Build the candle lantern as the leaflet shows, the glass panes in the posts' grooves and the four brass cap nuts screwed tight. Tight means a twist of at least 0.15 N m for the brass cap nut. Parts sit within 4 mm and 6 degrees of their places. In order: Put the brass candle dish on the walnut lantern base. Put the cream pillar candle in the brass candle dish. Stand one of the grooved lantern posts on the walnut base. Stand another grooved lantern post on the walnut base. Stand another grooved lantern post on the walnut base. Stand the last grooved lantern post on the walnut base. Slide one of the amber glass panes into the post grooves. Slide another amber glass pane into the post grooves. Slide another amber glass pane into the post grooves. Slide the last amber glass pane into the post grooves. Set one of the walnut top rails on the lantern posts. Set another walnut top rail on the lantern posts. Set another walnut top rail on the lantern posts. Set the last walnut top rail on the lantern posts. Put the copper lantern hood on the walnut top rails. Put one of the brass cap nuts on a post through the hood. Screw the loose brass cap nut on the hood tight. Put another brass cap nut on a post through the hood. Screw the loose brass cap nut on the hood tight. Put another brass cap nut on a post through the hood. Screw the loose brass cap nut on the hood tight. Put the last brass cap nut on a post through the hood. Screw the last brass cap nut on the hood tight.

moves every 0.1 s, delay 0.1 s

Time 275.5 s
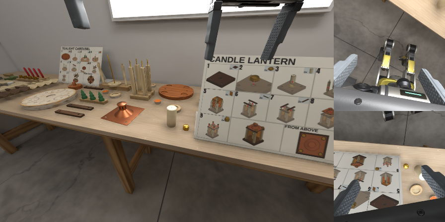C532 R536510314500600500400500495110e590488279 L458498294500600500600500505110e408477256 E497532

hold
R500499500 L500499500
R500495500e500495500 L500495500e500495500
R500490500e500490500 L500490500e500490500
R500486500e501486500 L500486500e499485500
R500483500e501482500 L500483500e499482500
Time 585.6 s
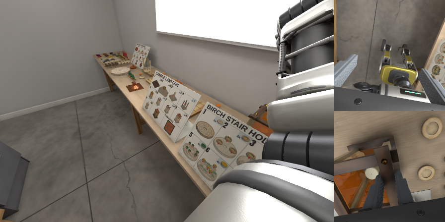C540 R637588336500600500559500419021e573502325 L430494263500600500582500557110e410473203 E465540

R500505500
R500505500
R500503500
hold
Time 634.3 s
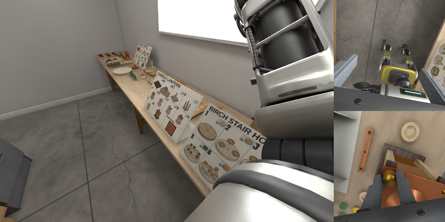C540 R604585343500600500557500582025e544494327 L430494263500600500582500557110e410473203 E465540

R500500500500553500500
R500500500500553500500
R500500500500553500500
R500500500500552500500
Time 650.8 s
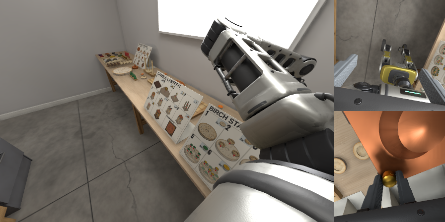C540 R604587343500600500520500402025e535515335 L430494263500600500582500557110e410473203 E465540

R500500500500553500500
R500500500500553500500
R500500500500553500500
R500500500500553500500
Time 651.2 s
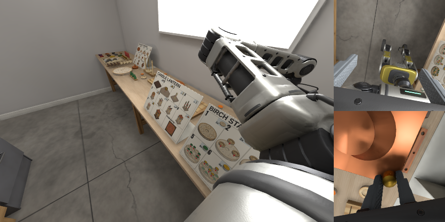C540 R604587343500600500444500417025e534519336 L430494263500600500582500557110e410473203 E465540

R500500500500553500500
R500500500500553500500
R500500500500554500500
R500500500500550500500
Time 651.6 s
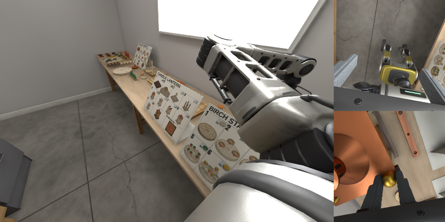C540 R604587343500600500402500482025e533522337 L430494263500600500582500557110e410473203 E465540

R500500500500531500500
R500500500500512501500
hold
hold
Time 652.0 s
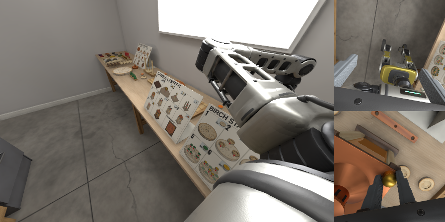C540 R604587343500600500402500519025e533523337 L430494263500600500582500557110e410473203 E465540

R500500500500512500500
R500500500500524500500
R500500500500528500500
R500500500500526500500
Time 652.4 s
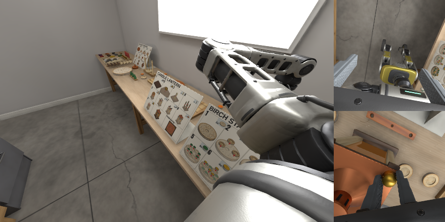C540 R604587343500600500408500540026e533523337 L430494263500600500582500557110e410473203 E465540

R500500500500517500500
hold
hold
hold
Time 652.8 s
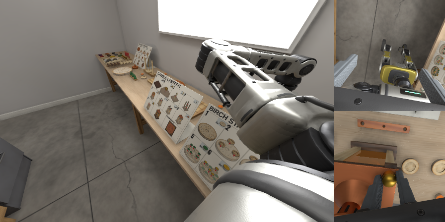C540 R604587343500600500418500558025e533524337 L430494263500600500582500557110e410473203 E465540

R500500500500500500518
hold
hold
hold
